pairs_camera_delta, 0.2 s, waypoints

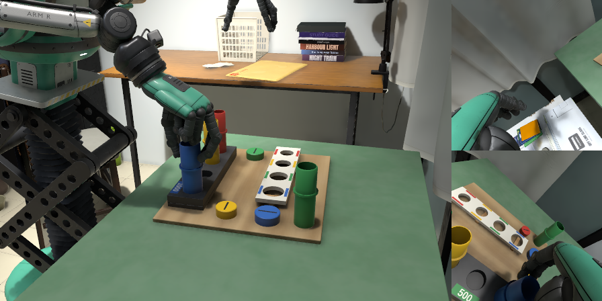R -58 1 700, 1 92 39, 97 8 -22, 28, tips 16 23 124, 24 66 126, 7 67 125, -10 43 56, -22 42 51. L 57 -315 1070, 3 92 40, -96 -8 25, 96, tips 15 12 123, 21 -106 124, 4 -106 125, -13 -107 122, -28 -104 102. Camera 378, -3 -92 -40

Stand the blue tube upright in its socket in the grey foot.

R: position x=+0 y=+2 z=+1 rotation rx=+0.1 ry=+0.0 rz=-0.1 grip=+6 thumb thumb_x=-1 thumb_y=-4 thumb_z=+0 index index_x=+1 index_y=+4 index_z=+0 middle middle_x=+0 middle_y=+4 middle_z=+0 ring ring_x=+0 ring_y=+0 ring_z=+0 little little_x=+0 little_y=+0 little_z=+0 | L: position x=+0 y=-1 z=+0 rotation rx=+0.0 ry=+0.4 rz=+0.2
